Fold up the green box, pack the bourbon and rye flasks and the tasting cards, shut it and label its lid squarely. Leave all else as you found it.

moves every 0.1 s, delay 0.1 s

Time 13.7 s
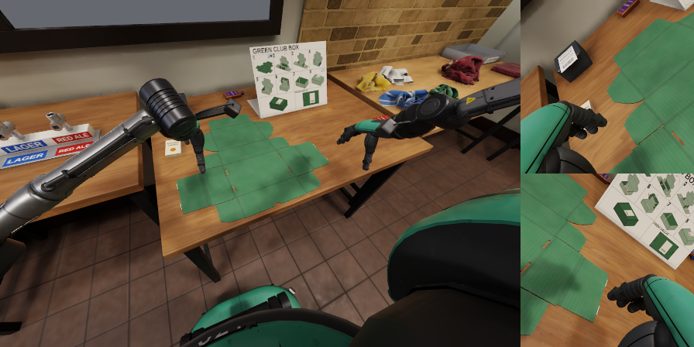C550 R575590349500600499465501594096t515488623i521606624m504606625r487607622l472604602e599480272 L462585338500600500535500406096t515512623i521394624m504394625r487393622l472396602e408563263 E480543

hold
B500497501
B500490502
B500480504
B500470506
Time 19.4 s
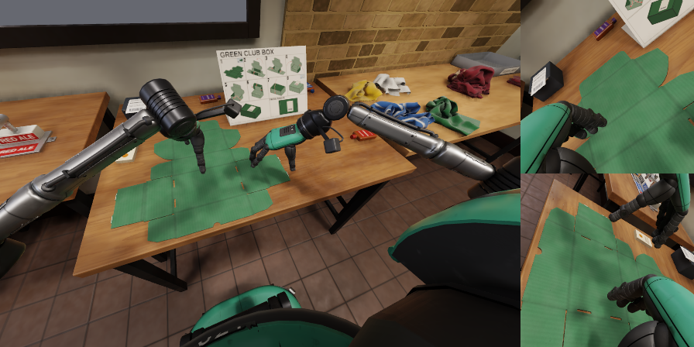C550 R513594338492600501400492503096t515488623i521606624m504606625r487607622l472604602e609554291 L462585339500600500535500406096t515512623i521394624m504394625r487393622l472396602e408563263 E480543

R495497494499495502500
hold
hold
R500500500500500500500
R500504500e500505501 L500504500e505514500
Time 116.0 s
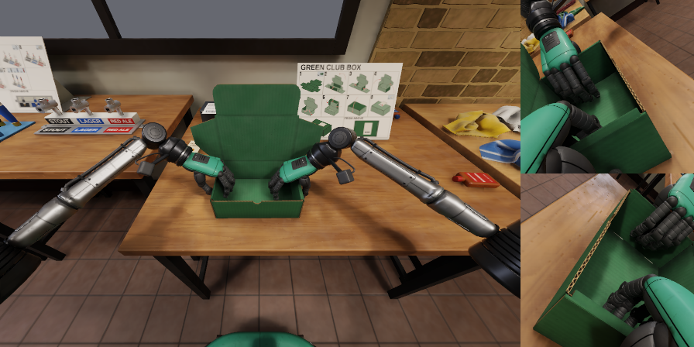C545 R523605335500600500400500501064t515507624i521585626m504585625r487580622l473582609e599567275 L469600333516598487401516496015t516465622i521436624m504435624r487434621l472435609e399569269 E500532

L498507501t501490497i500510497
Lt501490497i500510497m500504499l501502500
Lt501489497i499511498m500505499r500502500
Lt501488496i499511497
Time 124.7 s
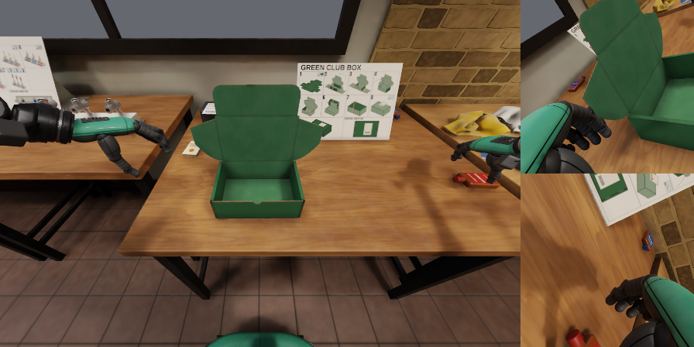C545 R670590352543590506487500599088t515496624i521598625m504599626r487599622l473598606e623550250 L435566331530595507436525427070t515496625i521411625m504411625r487410621l473412610e373539235 E500532

R532504509500509494500
R510500504500503497500
R500499501
hold
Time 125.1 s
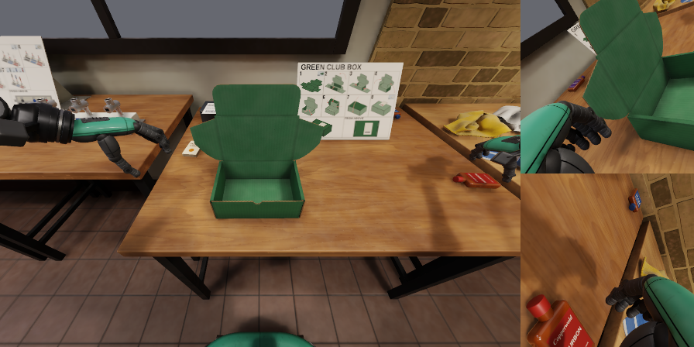C545 R682592354549587501498500600088t515496624i521598625m504599626r487599622l473598606e620551257 L435566331530595507436525427070t515496625i521411625m504411625r487410621l473412610e373539234 E500532

hold
hold
hold
L501499499
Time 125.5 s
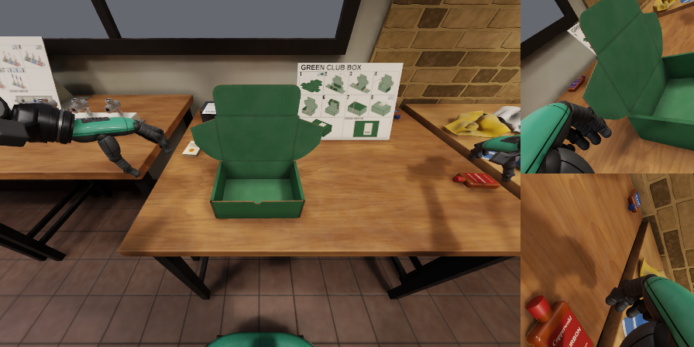C545 R681592355550587501498500600088t515496624i521598625m504599626r487599622l473598606e620551257 L435566331530595507436525427070t515496625i521411625m504411625r487410621l473412610e373539235 E500532

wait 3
Li500499500
Lt500503500i500494501m501497500r500507499l500498499
Lt500509500i501492501m501492501r501530490l502516501
Lt500514499i502487499m502487500r502547466l505541489
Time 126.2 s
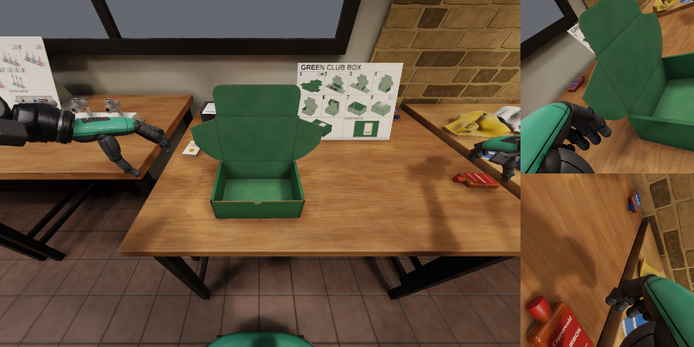C545 R681592355550587501498500600088t515496624i521598625m504599626r487599622l473598606e620551257 L435566331530595507436525427073t515497625i521409626m504410625r487412621l473413610e373539235 E500532

Lt500512498m502487499r502538451l506548463
Li501493498r502516459l503527451
Ll500505468
Ll500498488
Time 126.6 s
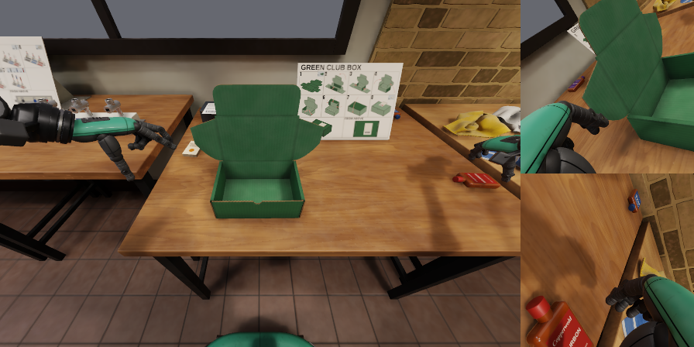C545 R681592355550587501498500600088t515496624i521598625m504599626r487599622l473598606e620551257 L435566331530595507436525427096t514512623i523395625m506395625r490460569l479463567e373539235 E500532

Lr500500498
Ll501500498
Rt500498500i501502500m500501500r500496500l500501500
Rt500496500i502504500m501503500r500474496l501487504 Ll500500498
Rt500494499i502506500m502506500r501450477l505457498
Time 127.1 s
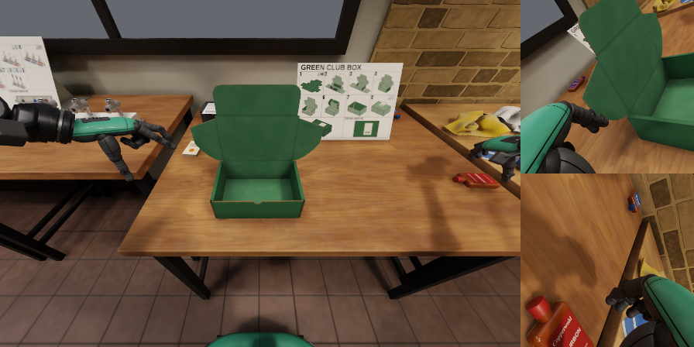C545 R681592355550587501498500600090t515494624i522600625m504599626r487595622l473597606e620551257 L435566331530595507436525427096t515512623i523396625m506394625r490460566l479462561e373539235 E500532

Rt500495499i502505499m502506500r502451453l507443473 Ll500500499
Rr503472452l504461454 Ll500499499
Rm500502500l502487460
Rl500500483
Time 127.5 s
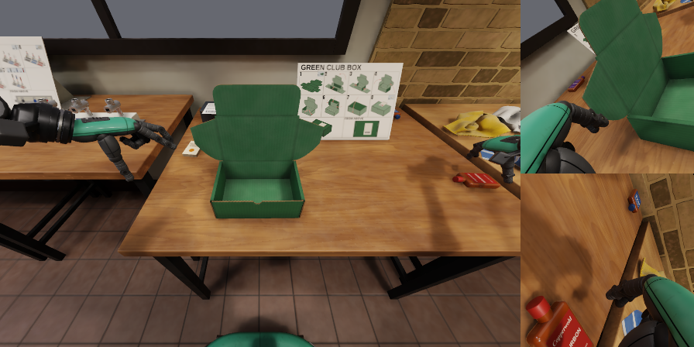C545 R681592355550587501498500600096t515488623i524606624m506606626r490540572l479538572e620551257 L435566331530595507436525427096t515512623i523396625m506394625r490460566l479461560e373539235 E500532

Rr500501497l500501494
Rr500501499
Rr500500499l501500498
Rl501500499
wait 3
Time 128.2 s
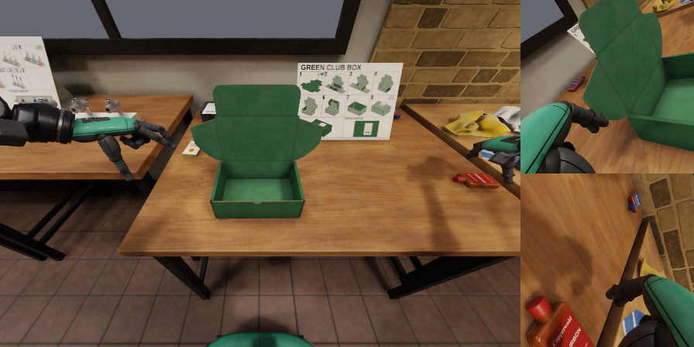C545 R681592355550587501498500600096t515488623i524606624m506606626r490540566l479539560e620551257 L435566331530595507436525427096t515512623i523396625m506394625r490460566l479461560e373539235 E500532

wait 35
R502507500500503500500t500502501i500494502m500498500
R504515500500506499500t500507501i500488501m500492499
R504518501500507499500t500511501i500486501m500489500
R503517501500506500500t500512501m500488500
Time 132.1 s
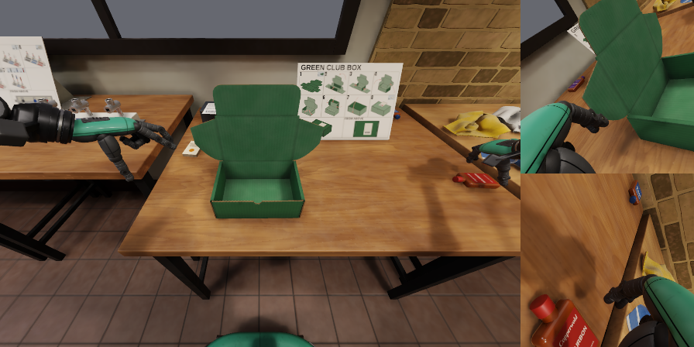C545 R683596355550586498503500600090t515493624i524596626m506600625r490540566l479539560e619552258 L435566331530595507436525427096t515512623i523396625m506394625r490460566l479461560e373539235 E500532

R502512500t500505500m500495500
R501509500t500504500m500496500
R501507499t500508500i500495500m500497500r500500499l500500499
R500507500t500501500i500499500m500498500r500501500
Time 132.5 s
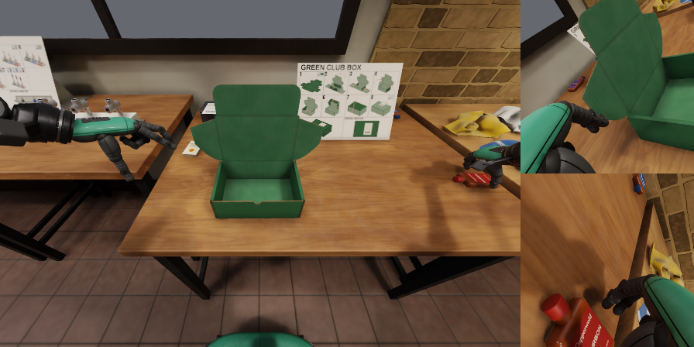C545 R683601355550587496507500600074t515502625i524590626m506592625r490540566l479539560e617554261 L435566331530595507436525427096t515512623i523396625m506394625r490460566l479461560e373539235 E500532

R500508500t500506500i500497500m500496500
R500508500t500498500i500502500m501500500r500500501
R500508500i500502500
R500507500
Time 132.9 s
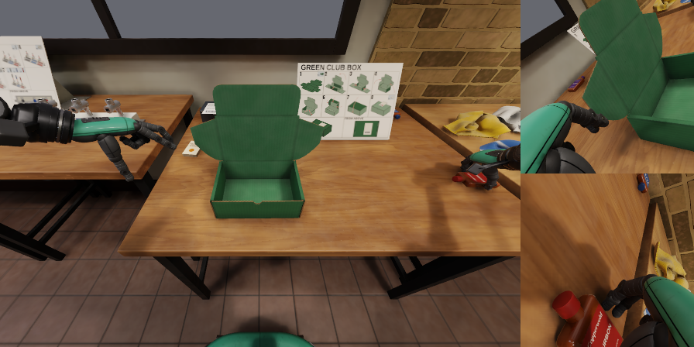C545 R683605355550587497507500600069t515505625i523588626m507590625r490540566l479539559e616555261 L435566331530595507436525427096t515512623i523396625m506394625r490460566l479461560e373539235 E500532

R500506499m500501500
R500506499499501500500i501503500
L501500501
R501505500i502504500
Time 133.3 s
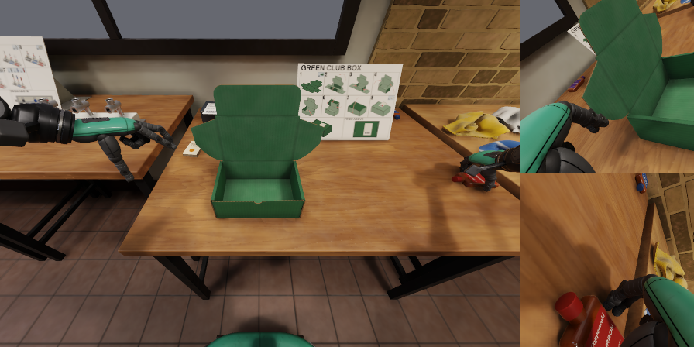C545 R683605355550586497508499600070t515504625i522588625m507590625r490540566l479539559e617555261 L435566331530595507436525427096t515512623i523396625m506394625r490460566l479461560e374539235 E500532

hold
hold
R501503500i502501500m500498500
R501501500t500504500i501496500m500495500
hold
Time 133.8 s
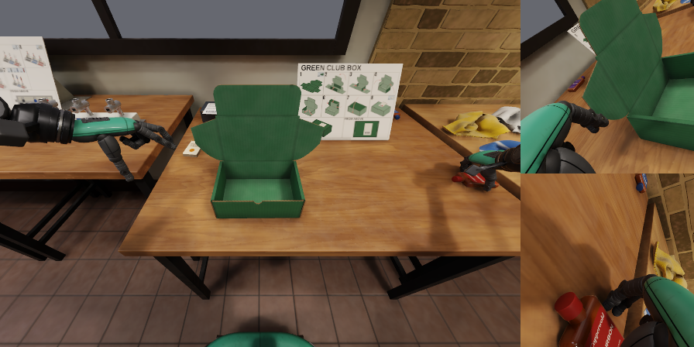C545 R684605355550587497508499600070t515504625i523588626m507589625r490540566l479539559e617555261 L435566331530595507436525427096t515512623i523396625m506394625r490460566l479461560e374539235 E500532

R500501499i500496500m500495500
Rt500498500i500495500m500495500
Rm500495500
Ri501495500m500495500
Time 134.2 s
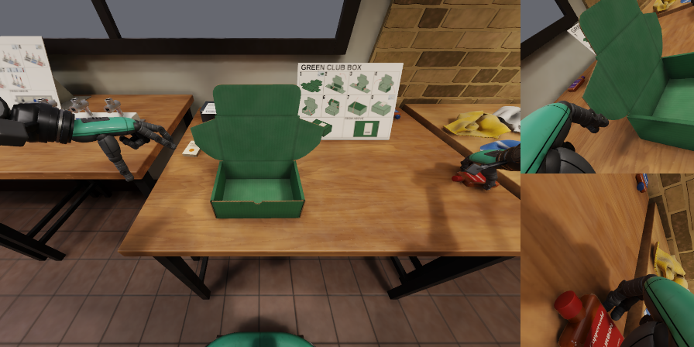C545 R683605355550586496508499600063t515506625i523585625m507583625r490540566l479539559e616555261 L435566331530595507436525427096t515512623i523396625m506394625r490460566l479461560e373539235 E500532

Ri501495500m500495500
Rm500495500
Ri500495500m500495500
Rt500499500i500495500m500495500
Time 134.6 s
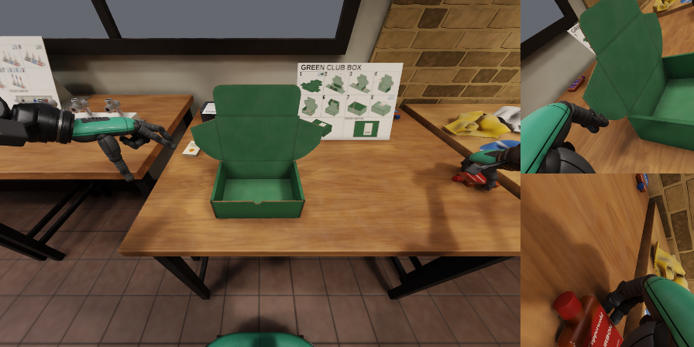C545 R683604355550586496508500600060t515504625i523582625m507577625r490540566l479539559e616555261 L435566331530595507436525427096t515512623i523396625m506394625r490460566l479461560e373539235 E500532

R500500499i500495500m500499500
R500491499i501495500
R500481500i501495500
R500475500i500495500
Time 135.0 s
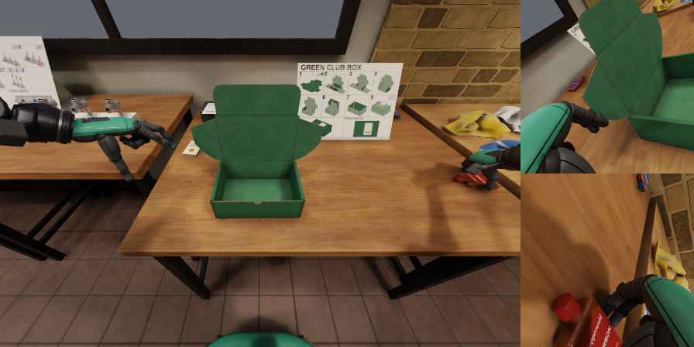C545 R683603355550586496508500600058t515503625i524577625m507575626r490540566l479539559e617555261 L435566331530595507436525427096t515512623i523396625m506394625r490460566l479461560e373539234 E500532

R500476500t500499500i500495500
R500485500i500495500
R500495500i500495500
Ri500495500
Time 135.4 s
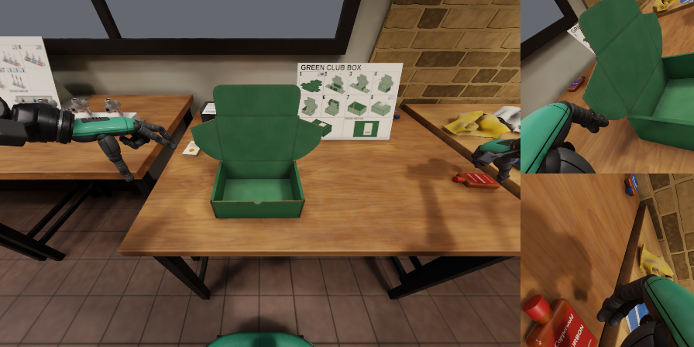C545 R683594355550586496508500600055t515503625i524570625m507575626r490540566l479539559e618552260 L435566331530595507436525427096t515512623i523396625m506394625r490460566l479461560e373539235 E500532

Ri500495500
Ri500495500
Ri500495500
R500499500i500495500
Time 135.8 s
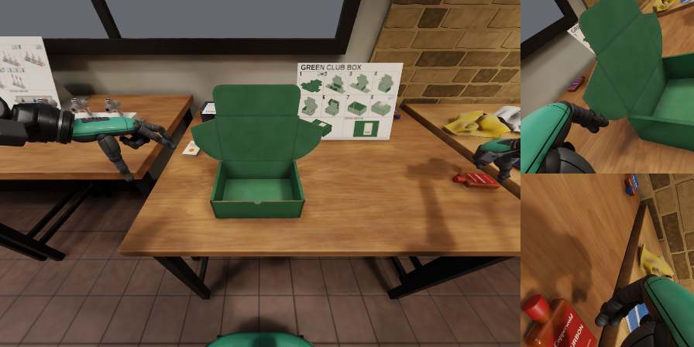C545 R683594355550586496508500600052t515502625i524565625m507575626r490540566l479539559e618552260 L435566331530595507436525427096t515512623i523396625m506394625r490460566l479461560e373539235 E500532

Ri500495500
R500499499i500494500
Ri500494500
Ri500494500
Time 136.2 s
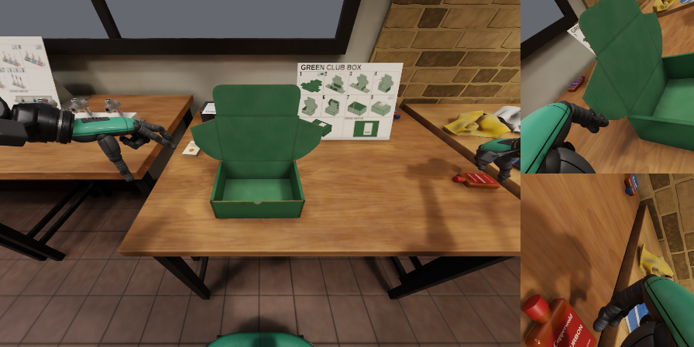C545 R683594355550586496508500600049t515502625i524557626m507575626r490540566l479539559e618552260 L435566331530595507436525427096t515512623i523396625m506394625r490460566l479461560e373539235 E500532

R500500500i500495500m500499500
Rt501510500i499496498m500494499r500500498l500500499
Rt500501500i500497500m500498500r500500499l500500501
Rt500504500i500499500m500495500r500500501l500500501
